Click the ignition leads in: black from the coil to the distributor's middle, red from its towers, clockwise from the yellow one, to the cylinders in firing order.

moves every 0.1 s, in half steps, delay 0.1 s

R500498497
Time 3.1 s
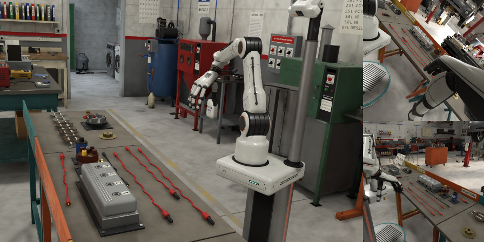C515 R543619767500600499432499427136t521485675i530648677m506649678r482650673l460647646e584532697

Ri499500500m500497500
Ri497500500m500473498r500485502l500497502
Ri494500500m501438479r501441491l502469509
Ri493500499m502424446r502417458l509424494
Rm503446439r503430425l510414454
Rm502477458r502469435l506446436
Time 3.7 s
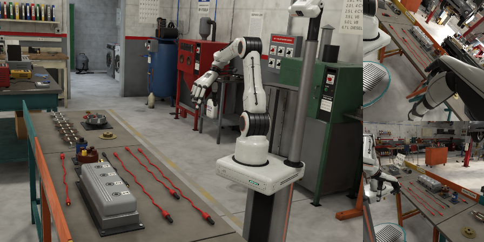C515 R543619767500600499432499427100t521484675i522644678m508567627r484562629l468569637e584532697

Rm501495484l501487452
Rm500498491r501500491l499502479
Rm500500493r501500497l501500495
Rl501500497 B499496497
Rl501500497 B498487489
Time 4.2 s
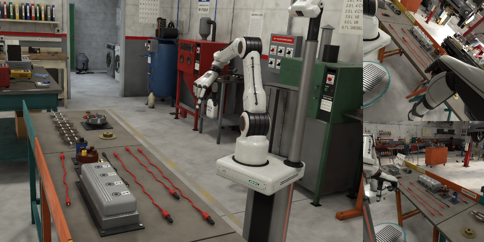C515 R543619768500600499432499427097t521484675i522643678m509562606r486557594l469554588e584532698

B496475479
B494462469
B492452461
B490445455
B489441451
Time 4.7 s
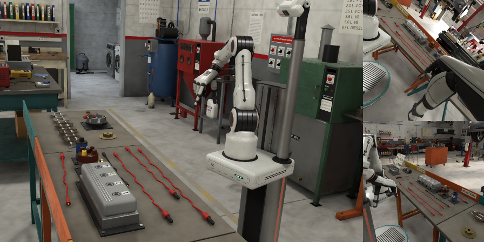C515 R543619792500600499423499436097t521484675i522643678m509562605r486557594l470555585e574532717

B488438448
B489440449
B490443452
B491449458
B492457464
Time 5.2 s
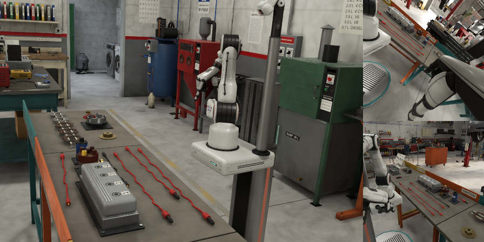C515 R548619828500600499413499452097t521484675i522643678m509562605r486557594l470555585e565532749

B495469474
B497481483
B499493493
hold
hold
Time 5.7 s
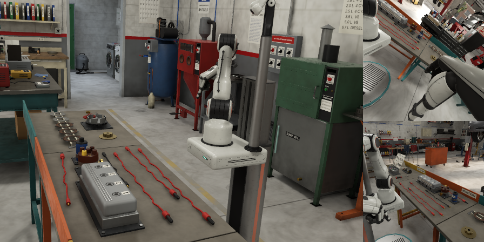C515 R551619838499600499410499456097t521484675i522643678m509562605r486557594l470555585e564531758

hold
hold
hold
hold
R477500485499500498500t500503501i500499500
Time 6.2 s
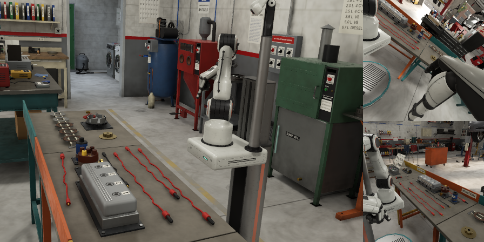C515 R551619838499600499410499456097t521484675i522643678m509562605r486557594l470555585e564532758

R454500473496500498500t500508501i500493500
R430500460495500497500t500511501i500491499
R415502452492500496500t500512501i500492499
R403502444492498496500t500512500i500492499
R396504439492500496500t500512500i500488500
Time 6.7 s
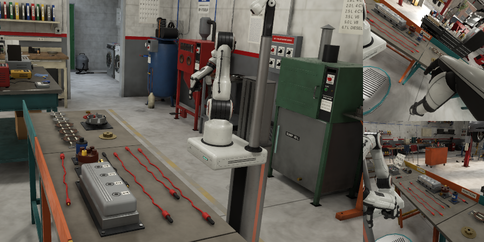C515 R532620827503600493410500456075t522500677i522630678m509562605r486557594l470555585e558529751

R393504436490500498500t500511500i500487500
R390504436490500498500t499511500i499487500
R392506437492500499500t500511500i500488492
R393506436492500499500t500510500i500488486
R395504437490502501500t501508496i502488480
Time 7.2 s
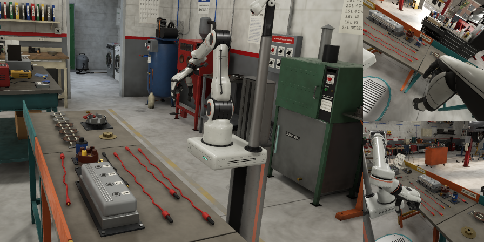C515 R503622810508599485410501456046t521517677i522607670m509562605r486557594l470555585e552527744

R395504437491502502500t500509489i502490486
R393504436493500501500t501510481i502490493
R393504433493500501500t500506486i500497499
R395506434491502502500t501507489i500496500
R396506433493502504500t501510495
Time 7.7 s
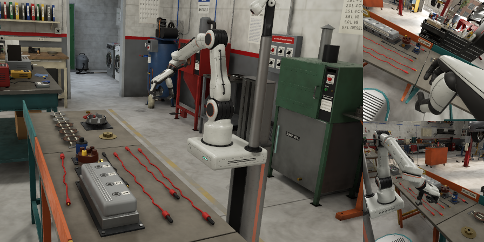C515 R475623792511597478410500456027t523531658i524596656m509562605r486557594l470555585e546527742

R397504430494502502500t500506501i501493498m500500498r500500498l501501498
R400504428494502502500t500497499i500499500m500500501r499500500l501501500
R400506428494504502500t501498499m500500501
R401506429494504502500r500500501l500500501
R398506429494504502500t501505499
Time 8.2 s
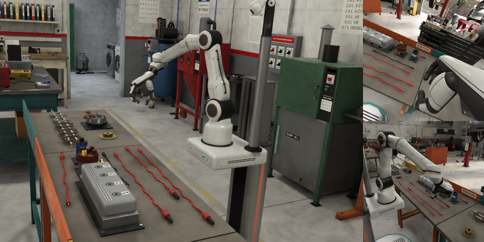C515 R447625772512596473410499457021t524535655i524593656m509561605r486557594l470556585e538528741

R401506429494504502500t500509497i501493497m500500499r500500499l500500499
R400504428494504502500t501517495i503485494m500500496r500500496l501500496
R400504428494504502500t500502500i500498500m500501500r500501500l501500500
R401506429495504504500t500496502i499507503r500500502l500500501
R405506434495504504500m500500503
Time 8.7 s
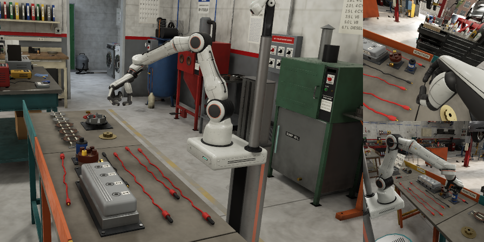C515 R420627752512594469409499459011t524543654i525589655m509562604r486557593l470556584e525532741

R414504439497504503500r500500501
R427504444497504503500
R440502454497504503500
R453502463497504503500
R467500473
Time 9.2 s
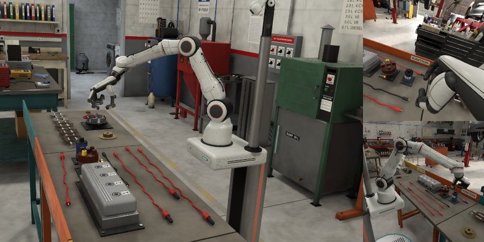C515 R402629738513593466408498461016t524540654i525594657m509562606r486557594l469556584e514538740

R477500483498502504500
R488498492
hold
hold
hold
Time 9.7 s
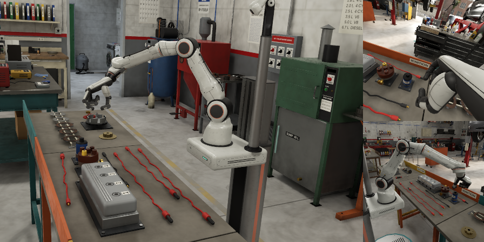C515 R398629735511593465408497462016t524540654i525594657m509562606r486557594l469556584e512539740

hold
hold
R504496499
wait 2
R504498499
hold
R502500499
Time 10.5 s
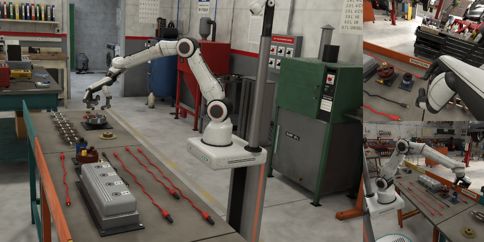C515 R399629735511593465408496462016t524540654i525594657m509562606r486557594l469556584e512538740

R491514489502500499500
R478530480
R457542468502502499500
R438546461503502497500
R424554454504502499500
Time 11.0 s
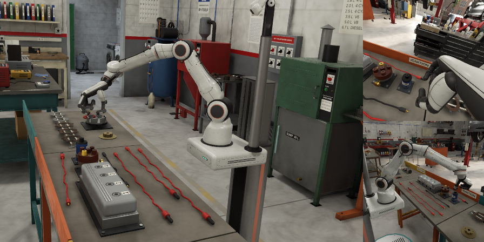C515 R390637729513593467407499463016t524540654i525594657m509562606r486557594l469556584e504544739

R416558450504502499500
R416560448504504502500
R418560446504506505500
R423564450503504503500
R431568456504504502500
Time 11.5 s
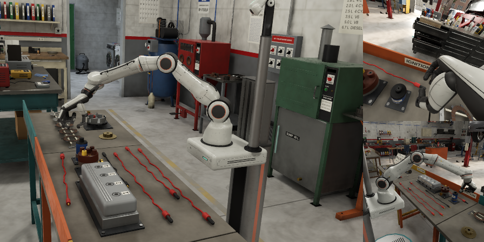C515 R367655715514594470407502464016t524540654i525594657m509562606r486557594l469556584e485564735

R448572463
R465568472503504503500
R484560484
R495550491
R499538496
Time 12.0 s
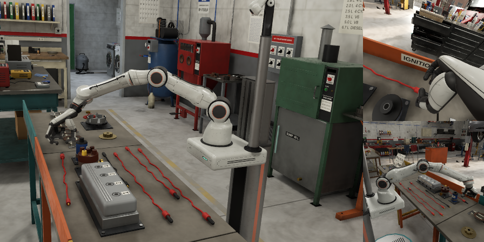C515 R359673709514595471406503466016t524540654i525594657m509562606r486557594l469556584e477578732

R502526496
R502512499
R503502500
hold
hold
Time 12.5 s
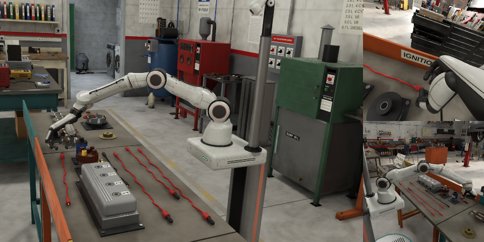C515 R358677709513595471406503466016t524540654i525594657m509562606r486557594l469556584e476580732

R505506496t500498500i500501500
R505514493501500502500t499497500i499502500
R505518490t500497500
R505518490
R505526493i500501500
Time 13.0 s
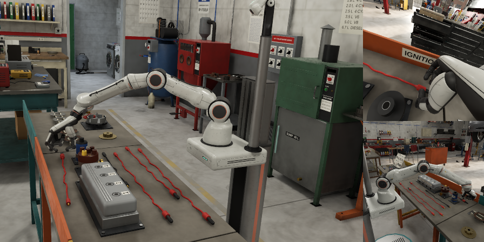C515 R359681707512595472406502466020t524537654i524596657m509562606r486557594l469556584e476580731

R505532496
R503528497
R503520497
R503510500
R503502500
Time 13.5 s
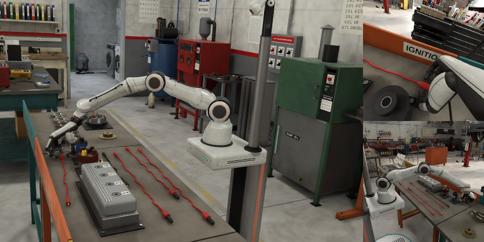C515 R359688706513595472406502466021t524537654i524596657m509562606r486557594l469556584e474584731

hold
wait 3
R503498500t500506500i500495500
R503500500
Ri500495500
Ri501494499
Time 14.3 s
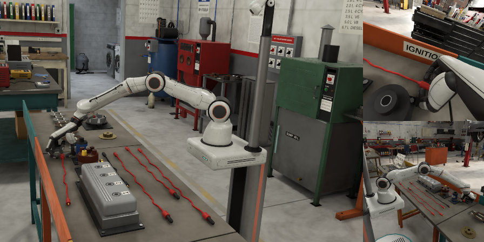C515 R359688706512595472406502467014t524542654i524592657m509561606r486557594l469556584e474584731

R502498499
Rt500501500i501495500
Rt500502500i500495500
Rt500503500i500495500
Rt500504500i500495500
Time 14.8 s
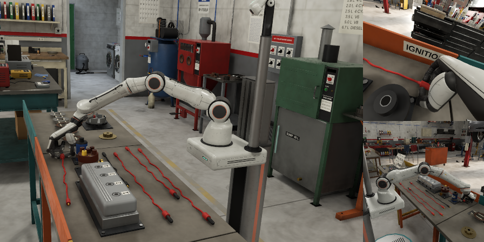C515 R359689706512595472406502467008t524544655i525585657m509561605r486557594l469556584e474584731

Rt501503499i501497498
Rt501511495i502489494m500500496r500501496l501500497
Rt502518491i503482489m500499495r500500496l501501496
Rt503520490i504480489r500500496
Rt503521490i504480489m500500495r500500496l501501496
